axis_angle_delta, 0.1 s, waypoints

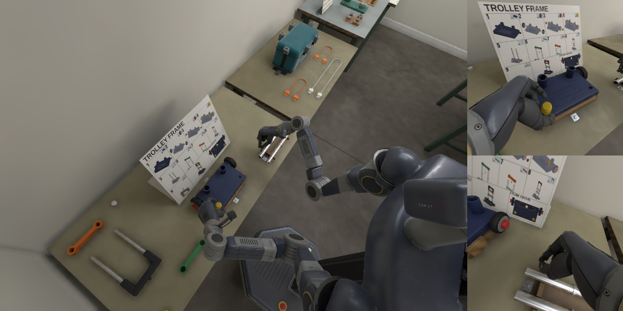R 502 -299 68, -2 36 -93, 100 -1 -3, 0, tips 14 38 123, 19 49 125, 7 44 68, -10 41 61, -22 40 55. L 481 84 98, -8 -61 -79, -99 15 -1, 24, tips 15 -20 124, 15 -74 125, 6 -43 74, -10 -41 65, -22 -40 58. Base. Camera 345 329 1016, 21 -45 -87, -81 -57 10

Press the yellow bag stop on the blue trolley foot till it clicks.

right position: 0.0 0.1 0.0; rotation: 0.50 0.86 -0.10 0.6; gripper: 0.1; thumb: 0.1 0.4 0.0; index: -0.1 0.1 0.0; middle: 0.0 0.0 0.0; ring: 0.1 0.0 0.1; little: 0.1 0.0 0.1
left position: -1.9 0.5 0.3; rotation: -0.37 0.23 -0.90 0.1; thumb: 0.0 0.0 0.0; index: 0.0 0.1 0.0; middle: 0.0 0.0 0.0; ring: 0.0 0.0 0.0; little: 0.0 0.1 0.1
base: 0.0 0.0 0.0
